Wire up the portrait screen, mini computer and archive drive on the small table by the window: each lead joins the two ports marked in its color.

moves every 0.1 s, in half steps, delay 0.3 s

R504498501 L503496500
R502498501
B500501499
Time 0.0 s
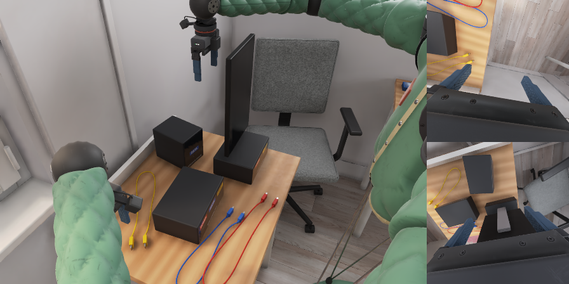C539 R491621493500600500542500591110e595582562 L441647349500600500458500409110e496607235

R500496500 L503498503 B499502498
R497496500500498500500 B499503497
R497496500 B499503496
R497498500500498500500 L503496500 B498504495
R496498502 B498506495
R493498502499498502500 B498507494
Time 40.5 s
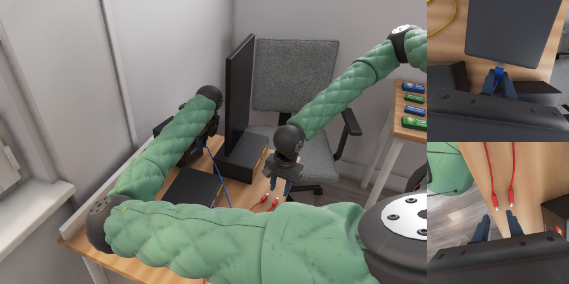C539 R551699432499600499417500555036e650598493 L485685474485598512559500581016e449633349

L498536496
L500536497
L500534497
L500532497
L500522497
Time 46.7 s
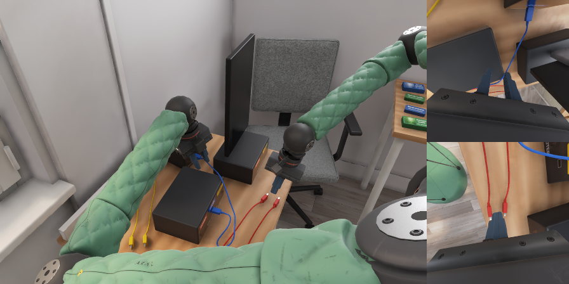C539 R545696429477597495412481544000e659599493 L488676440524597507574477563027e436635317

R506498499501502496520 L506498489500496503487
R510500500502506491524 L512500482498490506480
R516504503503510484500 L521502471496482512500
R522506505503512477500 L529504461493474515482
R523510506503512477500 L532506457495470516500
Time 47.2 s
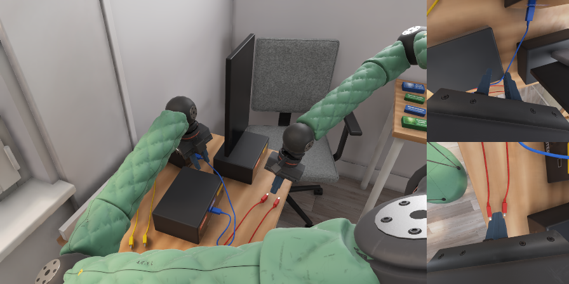C539 R545696429478597495412482544000e659599493 L488676439524597506574478564027e436635316

R521512506504510480500 L532506454495470519500
R516518503504508485500 L533506452495470519500
R512522502503506490500 L533508452496472517500
R507528501 L532514457497474516500
R501528498 L525518466500478513500
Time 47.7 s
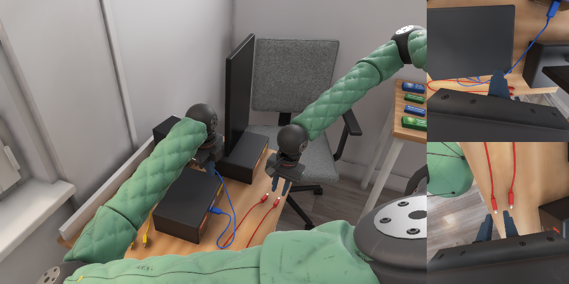C539 R551699431495600499415497553024e653599493 L495678429508600505559491581000e437637314

R501524498 L520530472500482510500
R500514500500500500476 L514542480499488507500
R498504499 L509546492499494504500
R500500497 L506548499
L507544511
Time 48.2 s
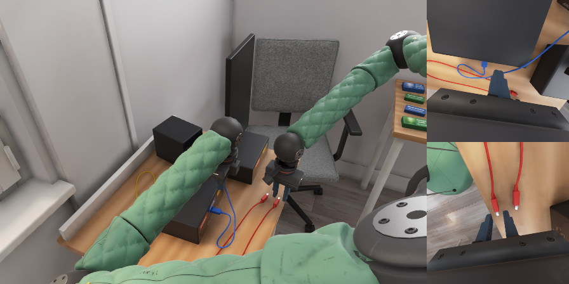C539 R552707431500600500417500555024e651603492 L503684419494600504539499592000e439642312

L508532519
L513520529
L517512537
L519504544
L519498546
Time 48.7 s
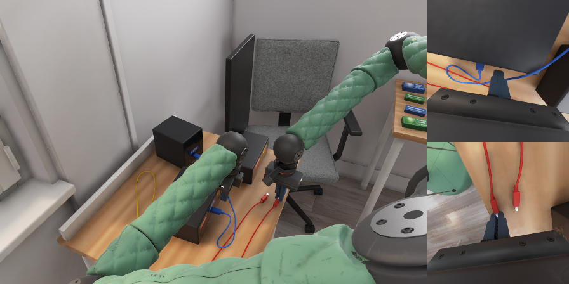C539 R552707431500600500417500555003e650603492 L505696421492600503536500593000e443647313

L519496546
L520494545
L518490538
L515482533
L511466522
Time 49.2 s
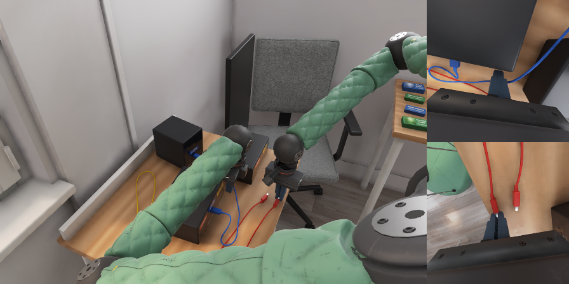C539 R552707431500600500417500555003e650603492 L510698433492600503537500593000e448649325

L505452509
L503440497
L502436488
L499446489
L499464492
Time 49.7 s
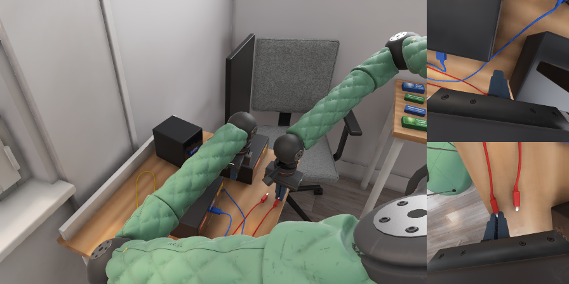C539 R552707431500600500417500555003e650603492 L513691441492600503536500593000e450647334

L499482494
hold
hold
hold
R501488498 L502494491501504496500
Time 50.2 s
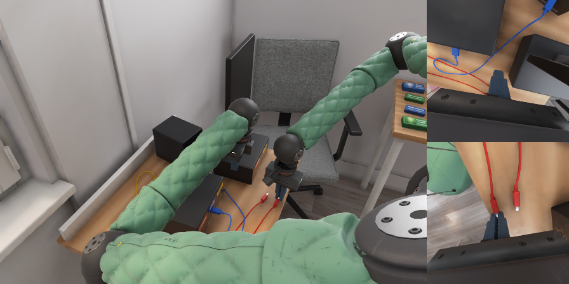C539 R552707431500600500417500555003e650603492 L513680439492600503537500593000e448643335

R500478497e495486503 L506490487502508491510
R498464496500498503500e501478506 L509484479504516485507
R494454495501496506500 L514478470504524480509
R488460493497494513500 L515478466505526475500
R482472491495488522500 L516482467507526475509
R479482488496486527500 L516486464507528475500
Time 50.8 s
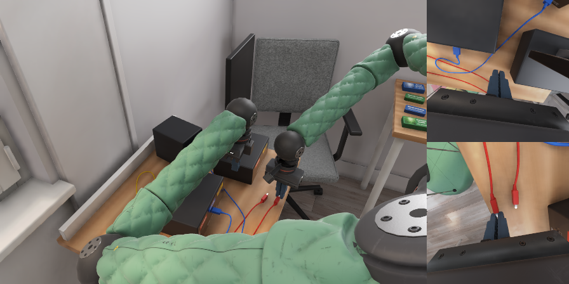C539 R552703431499600500416499555003e651600493 L514678437498600505543496590010e446643331

R476486485496484530500 L516488464507528475505
R476486485496482530500 L513490464507526475500
R476484485498482532500 L515494463509528476505
R473482486498482532500 L513498462510528475500
R474482484498482532500 L513500462510526475500
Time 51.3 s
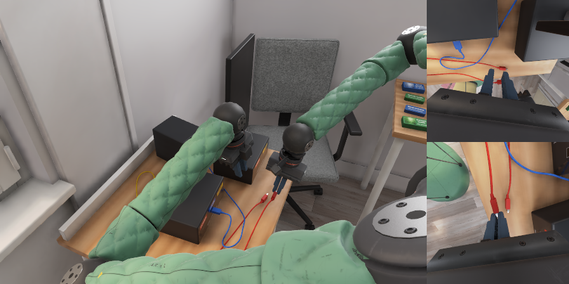C539 R547696429479598496412484545003e659599493 L519674428523597508562479576018e442644318

R474482484498482532500 L513502462512526476500
R473480483500482531500e517506495 L513500462513526474500
R471478485500482531500 L510500462511526473500
R473478483500480531500 L505498465510524475500
R471476482500478528500 L503496471505522478500
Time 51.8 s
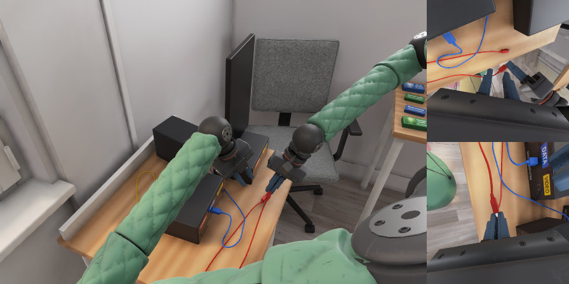C539 R540692426454588488414459531003e669602491 L522674419546588508572458555023e441647303

R468472479501476527500 L499492479499518482500
R466472475501472527500 L497494487499510489500
R469472472501472524500 L498498496
R476476475502476517500
R484482485501484511500
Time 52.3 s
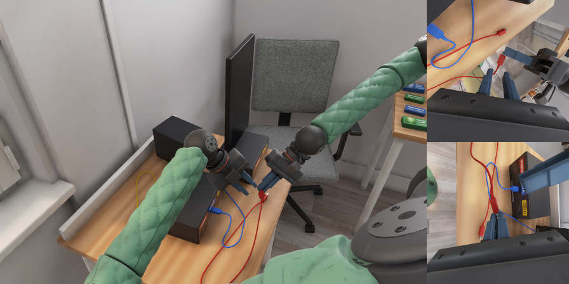C539 R532686421435572477424436514003e671603490 L524673410566575501570439537023e441649294

R492490491
R499496494499498502500
R503498497
hold
hold
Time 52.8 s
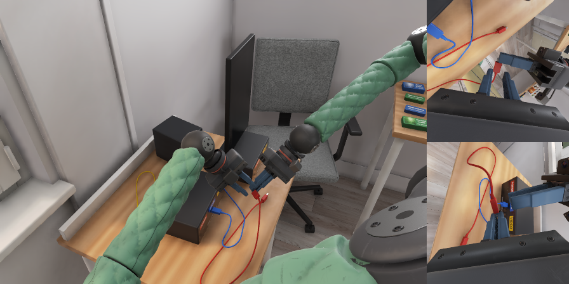C539 R526681417430563465433426500003e666599492 L523674410567574501569438536023e441649293

hold
R501498496 L501498498
R499498494
hold
L501498498
R503498497
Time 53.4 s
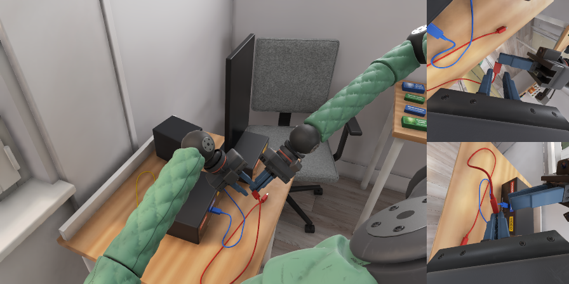C539 R526681416430562465433426500003e666598492 L523674410567575501569438536023e441649293

hold
L503502497
L507508495501502498500
L512514494500502497500
L517520495500500497500
L518520497
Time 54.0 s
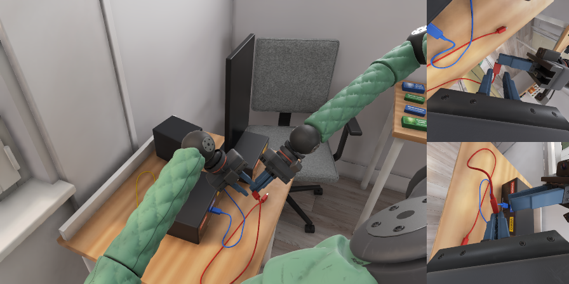C539 R526681416430562465433426500003e666599492 L524674410567575501569438536023e441649293

L520518498
L516512500
L511508499
hold
R500498497
